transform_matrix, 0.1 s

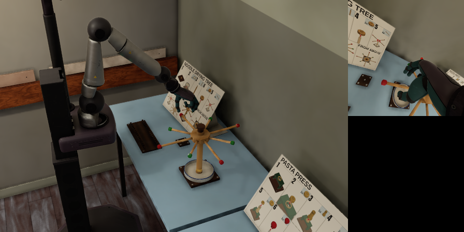R 501 -41 1055, 0 -1 -100, 99 -13 0, 54, tips 15 13 124, 24 81 125, 6 81 126, -10 40 66, -21 39 59. Base. Camera -45 -1614 2115, 25 80 -55, 95 -30 0
matrix: 0.134 0.991 0.000 0.501 0.991 -0.134 -0.008 -0.041 -0.008 0.001 -1.000 1.055; gripper: 0.054; thumb: 0.015 0.013 0.124; index: 0.024 0.081 0.125; middle: 0.006 0.081 0.126; ring: -0.010 0.040 0.066; little: -0.021 0.039 0.059
base: 0.000 0.000 0.000

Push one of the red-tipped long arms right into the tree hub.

matrix: -0.058 0.998 0.001 0.496 0.998 0.058 -0.008 -0.007 -0.008 0.000 -1.000 1.035; gripper: 0.053; ring: -0.010 0.040 0.065; little: -0.022 0.039 0.060
